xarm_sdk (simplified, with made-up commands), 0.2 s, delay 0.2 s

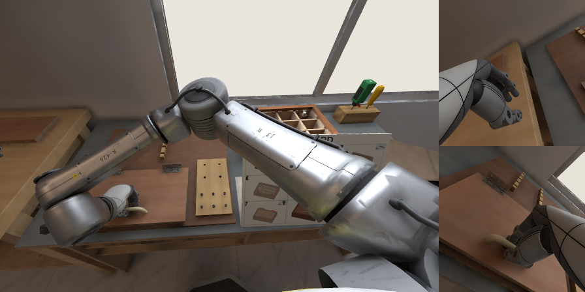R 428 220 45, 0 0 -100, 99 -16 0, 0, tips 17 41 134, 25 56 136, 6 56 136, -11 56 131. L 567 531 222, 0 0 -100, -100 -8 0, 24, tips 15 -30 134, 26 -70 135, 6 -70 136, -11 -44 71. Base. Head -13 46. Camera 133 -14 588, 67 -16 -72, -23 -97 0
right.set_servo_cartesian([428.4, 219.6, 45.2, -180.0, 0.2, 80.6])
right.set_gripper_position(0)
right.move_thumb(17.0, 41.1, 134.4)
right.move_index(25.1, 56.2, 136.4)
right.move_middle(6.3, 56.3, 135.7)
right.move_ring(-11.2, 55.7, 130.9)
left.set_servo_cartesian([566.8, 531.4, 221.8, 179.9, 0.1, -85.2])
left.set_gripper_position(199)
left.move_thumb(15.2, -29.9, 133.8)
left.move_index(26.1, -70.4, 135.5)
left.move_middle(6.5, -70.3, 135.6)
left.move_ring(-10.6, -43.7, 71.2)
base.move(0.0, 0.0, 0.0)
head.move(-13.1, 46.0)

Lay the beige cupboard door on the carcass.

right.set_servo_cartesian([447.8, 216.8, 88.3, -188.5, -0.2, 80.7])
right.move_thumb(24.6, 88.4, 105.2)
right.move_index(17.9, 26.4, 121.1)
right.move_middle(5.3, 42.4, 127.2)
right.move_ring(-11.2, 49.0, 128.3)
left.set_servo_cartesian([566.8, 531.3, 221.9, 179.9, 0.1, -85.2])
left.set_gripper_position(198)
left.move_thumb(14.9, -30.1, 133.8)
left.move_ring(-10.6, -43.7, 71.3)
